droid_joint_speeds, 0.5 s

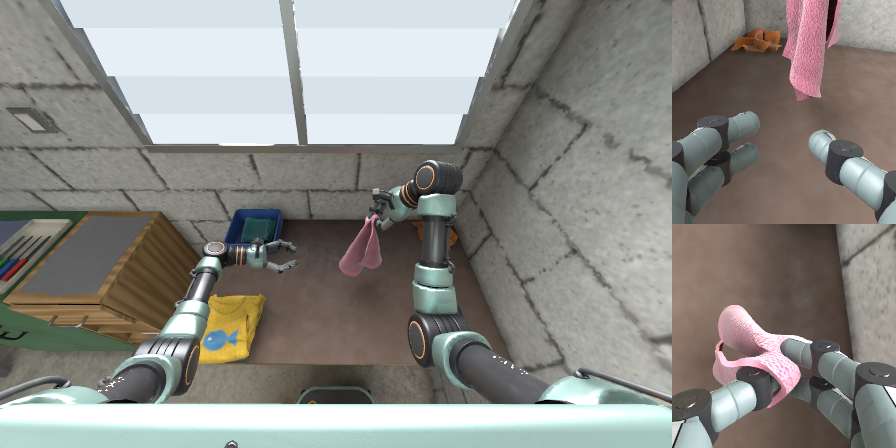R joints 26 -7 106 18 -111 12, 565 -113 361, 30 40 -87, 95 -6 30, 0, tips 0 -3 141, 12 5 144, -12 4 143. L joints 18 15 60 86 -82 -10, 541 153 190, 20 -92 -34, -98 -21 0, 32, tips 0 25 146, 12 -24 146, -12 -24 146. Torso joints 941. Base. Head 0 50. Camera 131 1 858, 64 0 -77, 0 -100 0

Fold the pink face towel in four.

[0.00, 0.00, 0.00, 0.00, 0.00, 0.00, 1.00, 0.000, 0.000, 0.000, 0.000, 0.000, 0.000, 0.000, 0.000, 0.000, 0.00, 0.00, 0.00, 0.00, 0.00, 0.00, 0.74, 0.000, 0.000, 0.000, 0.000, 0.000, 0.000, 0.000, 0.000, 0.000, 0.000, 0.000, 0.000, 0.000, 0.00, 0.00]
